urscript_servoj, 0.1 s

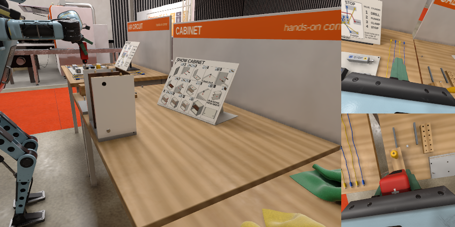R joints 113 8 -78 99 71 -101 84, 490 31 1035, 34 1 -94, 4 -100 0, 42. L joints 126 78 -99 116 50 -45 51, 595 391 1086, 87 -7 -50, -8 -100 -1, 0. Torso joints 430. Base. Camera 279 -1516 1139, 45 83 -33, 88 -48 1
servoj([1.9765, 0.1465, -1.3542, 1.7258, 1.2310, -1.7622, 1.4670]) # right
rq_move(158) # right
servoj([2.1965, 1.3609, -1.7223, 2.0266, 0.8810, -0.7782, 0.8946]) # left
rq_move(255) # left
set_torso([0.430])
set_base([0.000, 0.000, 0.0000])

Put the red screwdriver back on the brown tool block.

servoj([1.9723, 0.1479, -1.3563, 1.7283, 1.2273, -1.7602, 1.4680]) # right
rq_move(181) # right
servoj([2.1966, 1.3607, -1.7222, 2.0274, 0.8809, -0.7791, 0.8954]) # left
